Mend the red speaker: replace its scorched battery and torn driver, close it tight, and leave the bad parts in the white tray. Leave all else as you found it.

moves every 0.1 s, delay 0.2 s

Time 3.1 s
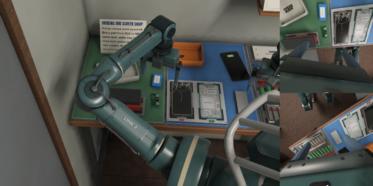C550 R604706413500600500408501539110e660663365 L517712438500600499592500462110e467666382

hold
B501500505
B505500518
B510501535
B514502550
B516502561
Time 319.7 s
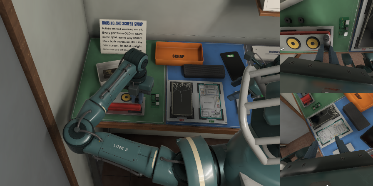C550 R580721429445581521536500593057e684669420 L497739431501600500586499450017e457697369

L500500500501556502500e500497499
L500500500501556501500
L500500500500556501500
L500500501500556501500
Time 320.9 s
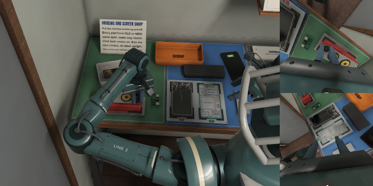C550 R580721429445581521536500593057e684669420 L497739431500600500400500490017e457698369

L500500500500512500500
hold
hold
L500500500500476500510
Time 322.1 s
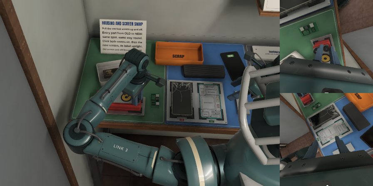C550 R580721429445581521536500593057e684669420 L497739431500600500463500407022e457697369

L500500500500444500500
L500500500500444500500e500498500
L500500500500444499500
L500500500500444499500
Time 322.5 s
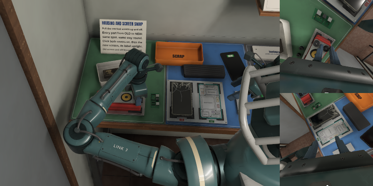C550 R580721429445581521536500593057e684669420 L497739431500600500544500410022e457697369

L500500500500444500500e500498500
L500500500500444500500
L500500500500444499500
L500500500500444499500
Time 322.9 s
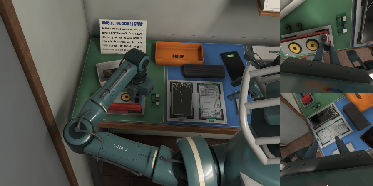C550 R580721429445581521536500593057e684669420 L497739431500600500596500473022e457696369

L500500500500445500500e500496499
L500500500500444500500
L500500500501444500500
L500500500501444500500
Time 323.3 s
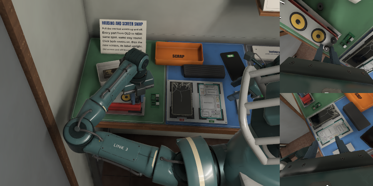C550 R580721429445581521536500593057e684669420 L497739431500600500585500553022e457696369

L500500500500444499500
L500500500500444499500e500496499
L500500500500448500500
L500500500500468500500
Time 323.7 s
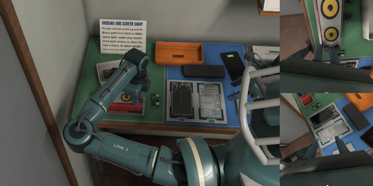C550 R580721429445581521536500593057e684669420 L497739431500600500517500598022e457695369

L500500500500489500500
hold
L500500500
L500500500500504500478
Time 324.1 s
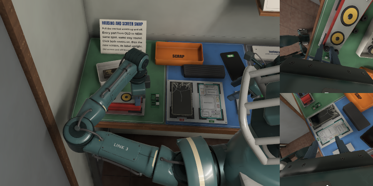C550 R580721429445581521536500593057e684669420 L497739431500600500489500599022e457695369

L500500500500523500500
L500500500500544500500
L500500500500554500500
L500500500500555500500
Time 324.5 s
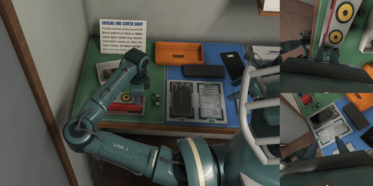C550 R580721429445581521536500593057e684669420 L497739431500600500522500597016e457696369

L500500500500555500500e500500500
L500500500500556501500
L500500500500556501500
L500500500500556501500
